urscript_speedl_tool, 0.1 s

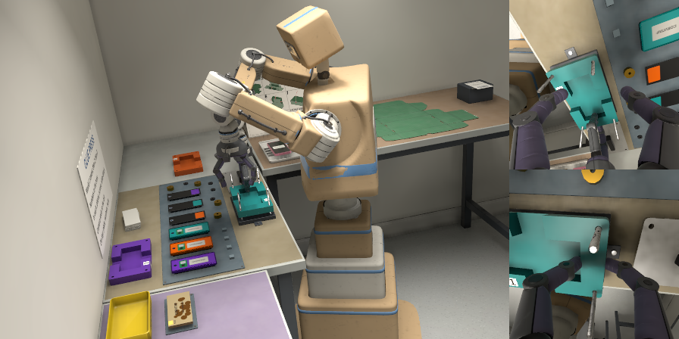R -125 763 1675, 4 100 -9, -18 10 98, 25, tips 0 -22 146, 0 19 145. L -139 677 1523, 1 100 8, -99 0 12, 69, tips 0 43 146, 0 -42 147. Base. Camera 810, -5 39 92, 99 12 0

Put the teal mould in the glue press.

speedl(in_tool([0.002, 0.009, 0.053, 0.00, 0.00, 0.00]), a=5) # right
rq_move(234) # right
set_thumb([0.000, 0.000, 0.000]) # right
set_index([0.000, 0.000, 0.000]) # right
speedl(in_tool([0.000, 0.000, 0.000, 0.00, 0.00, 0.00]), a=5) # left
rq_move(118) # left
set_thumb([0.000, 0.000, 0.000]) # left
set_index([0.000, 0.000, 0.000]) # left
set_base([0.000, 0.000, 0.00])
